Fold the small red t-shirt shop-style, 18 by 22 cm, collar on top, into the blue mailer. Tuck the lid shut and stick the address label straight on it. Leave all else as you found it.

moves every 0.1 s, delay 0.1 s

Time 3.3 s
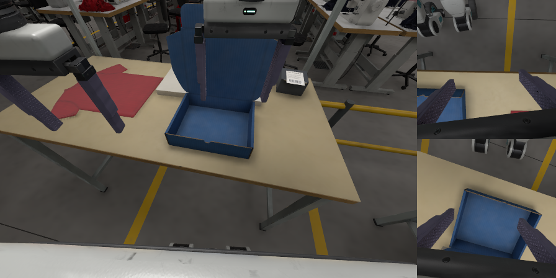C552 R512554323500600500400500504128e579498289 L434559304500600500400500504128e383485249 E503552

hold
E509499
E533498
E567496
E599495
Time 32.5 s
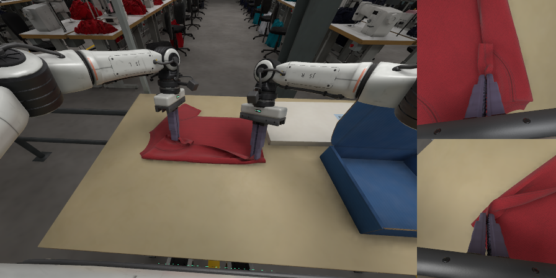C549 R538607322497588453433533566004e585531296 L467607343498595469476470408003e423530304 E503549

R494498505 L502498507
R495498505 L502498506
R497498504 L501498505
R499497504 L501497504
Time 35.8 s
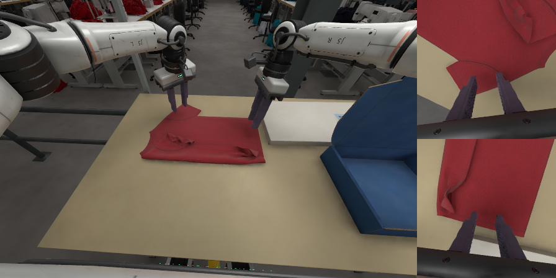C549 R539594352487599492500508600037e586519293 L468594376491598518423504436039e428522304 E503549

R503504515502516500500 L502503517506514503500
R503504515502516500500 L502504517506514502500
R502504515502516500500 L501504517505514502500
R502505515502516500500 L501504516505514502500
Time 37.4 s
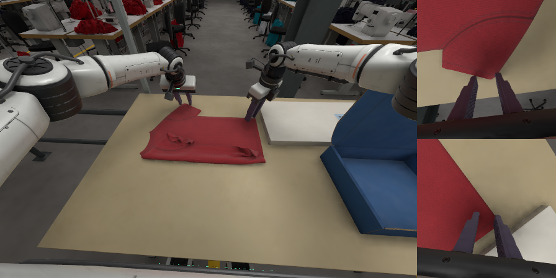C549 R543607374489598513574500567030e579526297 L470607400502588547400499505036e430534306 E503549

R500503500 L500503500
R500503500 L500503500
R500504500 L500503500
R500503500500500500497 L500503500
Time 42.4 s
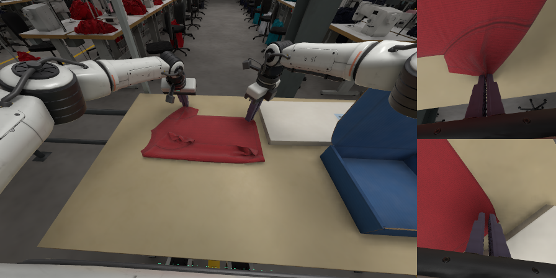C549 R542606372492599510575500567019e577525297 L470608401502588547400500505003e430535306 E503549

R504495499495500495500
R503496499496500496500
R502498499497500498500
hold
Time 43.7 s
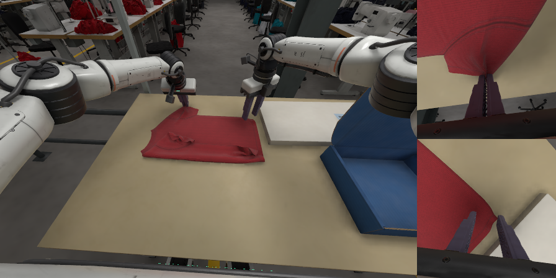C549 R541604373498600508588498547042e570525299 L470608401502588547400500505003e430535306 E503549

R496502504504514501500
R497503504504515502500
R497504504503515502500
R498504504503514501500
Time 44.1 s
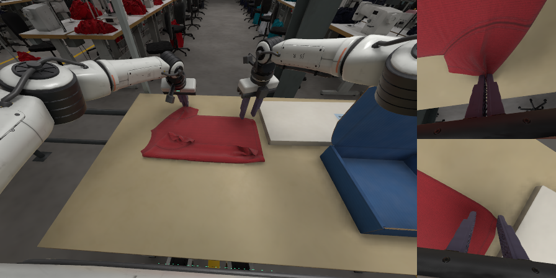C549 R540605375498599514596498526042e571524298 L470608401502588547400500505003e430535306 E503549

R497504503503514501500
R498505503503514501500
R499505503503514501500
R499505502503514501500
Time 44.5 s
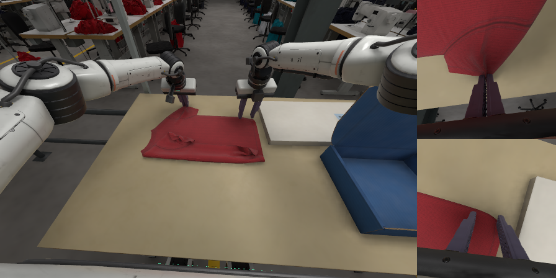C549 R539607376500598518600499505042e571523298 L470608401502588547400500505003e430535306 E503549

R499505501502509501500
R500504500e503505501
R500504500
R500504501
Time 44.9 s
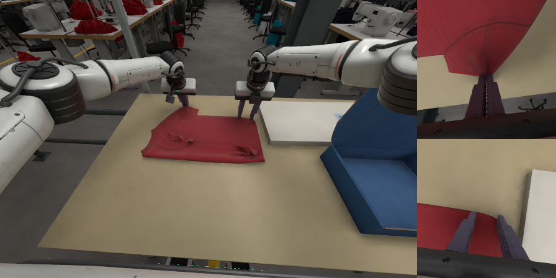C549 R539609376501598521600500494042e572524298 L470608401502588547400500505003e430535306 E503549

R500503501
R500502500500500500491
hold
R499502500500500500490
R498502500
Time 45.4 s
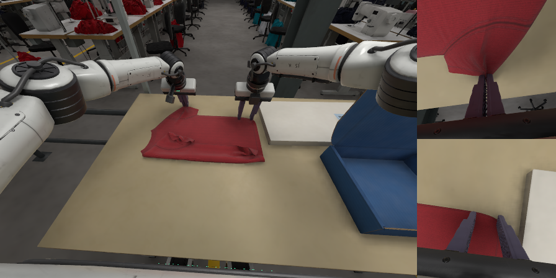C549 R538609377501598521600500494042e572524298 L470608401502588547400500505003e430535306 E503549

hold
R499502500500499500490
R498502500500499500490
R498502500499500500490
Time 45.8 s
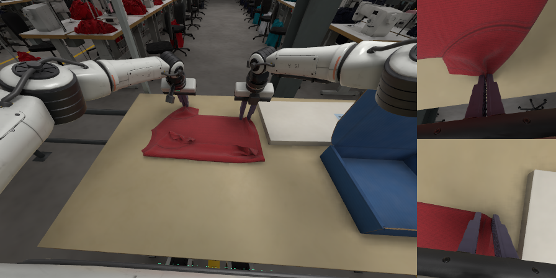C549 R538609377501598521600500495022e572524298 L470608401502588547400500505003e430535306 E503549

R498502500499500500490
R499502500500500500494
R498502500500500500494
hold
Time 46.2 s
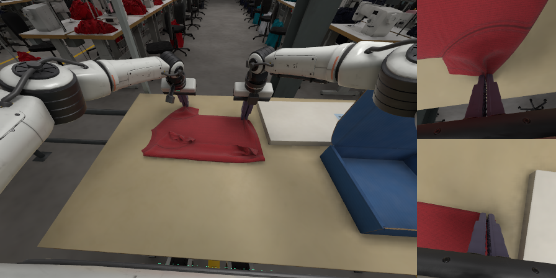C549 R537609377501598521600500495004e571525299 L470608401502588547400500505003e430535306 E503549

hold
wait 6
R500498500 L500494499
R500495499500500500500 L500486498
R500493498501500500500 L499481497e495486499
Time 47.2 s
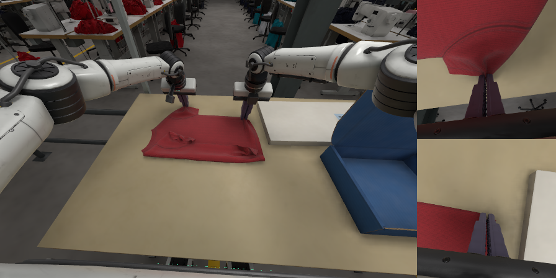C549 R537609377501598521600500495004e571524298 L470608400502588547400500505003e430535306 E503549

R500492498502500500500 L499481495501500499500e491484499
R501492498503500500500 L499482492
R500493497504500499500 L499481490502500500500
R500492496504500499500 L500480487502500500500
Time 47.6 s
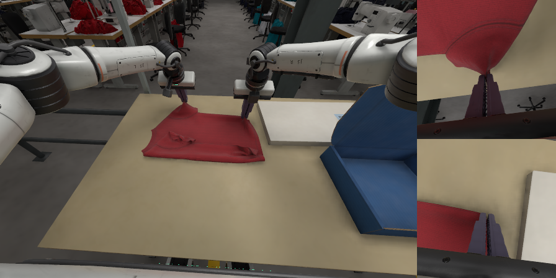C549 R537606376501597524600500494004e573521297 L470600398503588548400500505003e426529305 E503549

R500492495505500500500 L499481484502500500500
R501493493506500500500 L498483481503500500500
R501493492507500500500e515487492 L499484478504500500500
R500493492508500499500e515490492 L499485476504500500500
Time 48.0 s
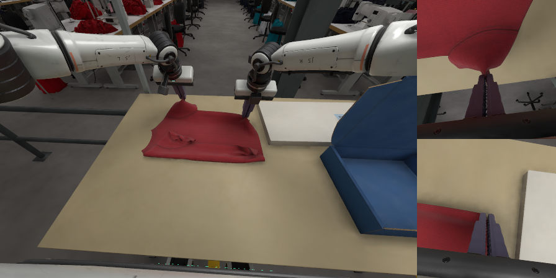C549 R537603373502595531600500494004e578515295 L470591391502585552400500505003e418521302 E503549

R500493491508500499500e515491492 L499486474504500499500
R500494490509500500500e516493492 L498488472504500499500
R500495490510500500500e517497492 L498491471504500500500
R500497489510500499500e517502493 L498494470505500500500
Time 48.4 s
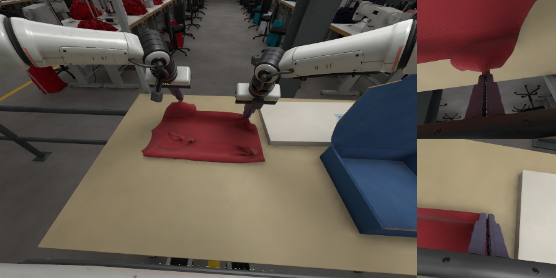C549 R537600369503590544600500494004e585511291 L469585380503581558400500505003e408515297 E503549

R499497490510500499500e516504494 L498496470505500500500
R499498490510500499500 L498499469504500500500
R501500490509500499500 L498503470504500500500
R501501490509500499500 L498506472505500500500
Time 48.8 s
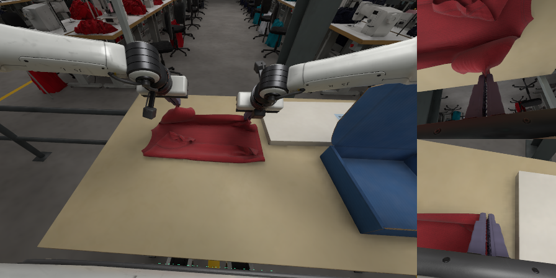C549 R537598365503582557600500494004e591511288 L468583366503576564400500505003e400512292 E503549

R500502490509500500500e509508498 L498507474505500500500
R500503491508500500500e508513500 L499510475504500500500
R500503493507500500500e508513500 L499513477503500500500
R500504494506500499500 L499514480503500500500
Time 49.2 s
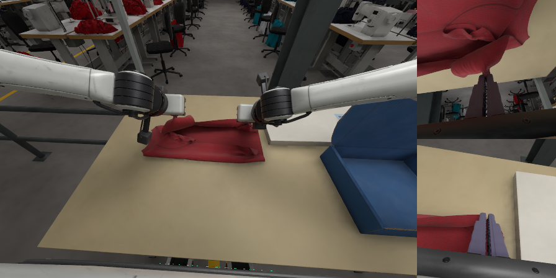C549 R537599360504574568600500495004e595514287 L468586354504571570400500505003e396513290 E503549

R500505494506500499500 L499514483503500500500
R500506495505500500500 L499516486
R500506496504500500500 L499517489501500500500
R500506497503500500500 L499517492501500500500
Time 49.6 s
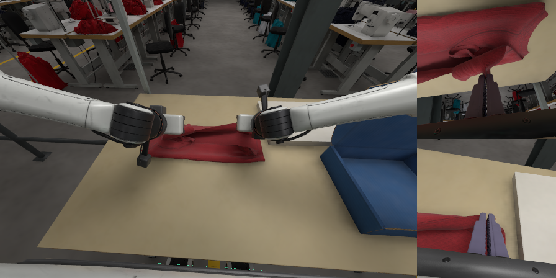C549 R537601358504567574600500495004e596518288 L467592347504568573400500505003e396517291 E503549

R500506497502500500500 L499517494501500500500
R501506498 L500517495e505508505
R500505500501500499500 L500515497
R500503500 L500509499
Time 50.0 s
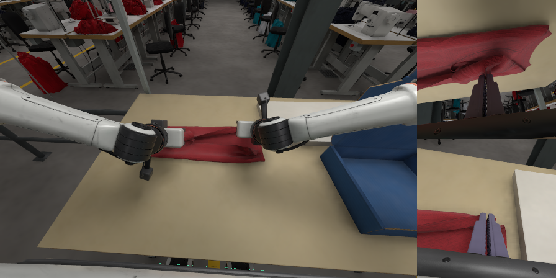C549 R537603357504565576600500495004e597521288 L467600344504567574400500505003e397522293 E503549

hold
hold
L500499500501500500500
hold
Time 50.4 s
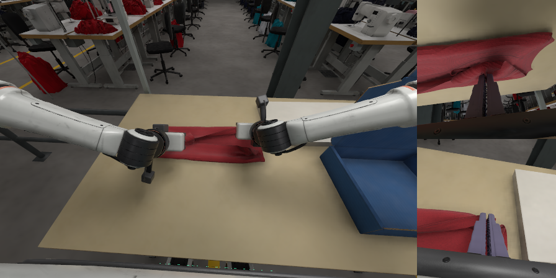C549 R537604357504564577600500495004e596522289 L467603343504567574400500505003e397523293 E503549

hold
hold
R500499501 L500496503
R501498502 L500490505
